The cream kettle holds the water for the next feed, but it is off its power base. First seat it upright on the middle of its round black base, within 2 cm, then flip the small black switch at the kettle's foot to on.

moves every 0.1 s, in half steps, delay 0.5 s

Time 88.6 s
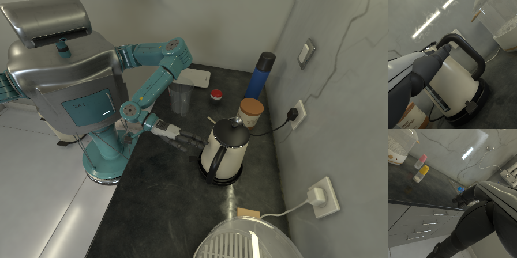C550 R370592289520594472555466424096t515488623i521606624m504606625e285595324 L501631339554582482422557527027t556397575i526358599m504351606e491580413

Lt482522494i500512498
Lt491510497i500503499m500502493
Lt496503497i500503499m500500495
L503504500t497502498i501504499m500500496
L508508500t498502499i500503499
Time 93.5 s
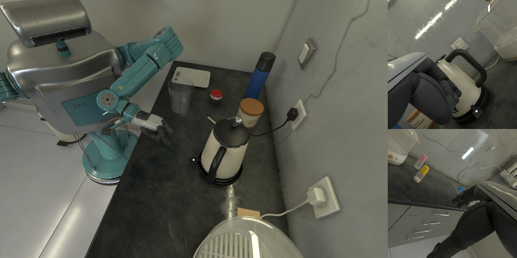C550 R370592289520594472555466424096t515488623i521606624m504606625e285594324 L487620339554582482422557526000t521456586i517448626m506457578e482569409

hold
Lt500502499
hold
Lt500501500
hold
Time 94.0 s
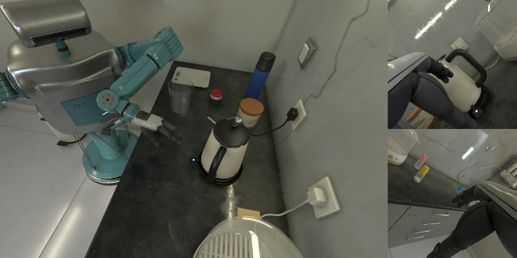C550 R370592289520594472555466424096t515488623i521606624m504606625e285594324 L487620339554582482422557526096t516509624i520397625m504399626e482569409

hold
hold
hold
hold
hold
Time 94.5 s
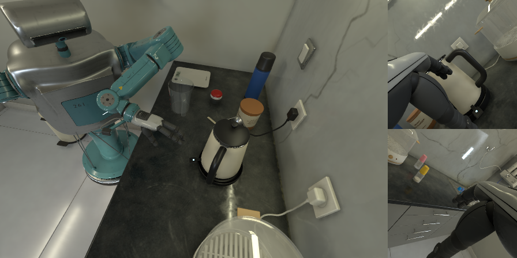C550 R370592289520594472555466424096t515488623i521606624m504606625e285594324 L487620339554582482422557526096t515512623i521395624m504394625e482569409

hold
hold
hold
hold
hold
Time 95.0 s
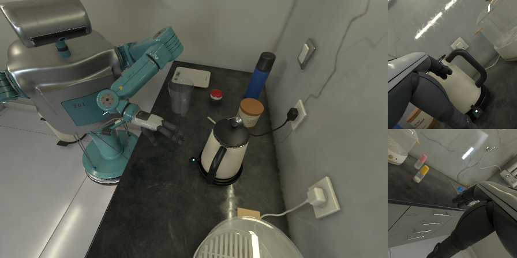C550 R370592289520594472555466424096t515488623i521606624m504606625e285594324 L487620339554582482422557526096t515512623i521395624m504394625e482569409

hold
hold
hold
hold
hold
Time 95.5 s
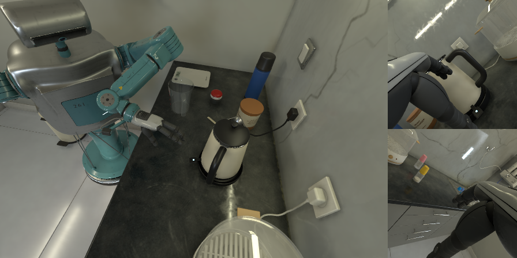C550 R370592289520594472555466424096t515488623i521606624m504606625e285594324 L487620339554582482422557526096t515512623i521395624m504394625e482569409

done
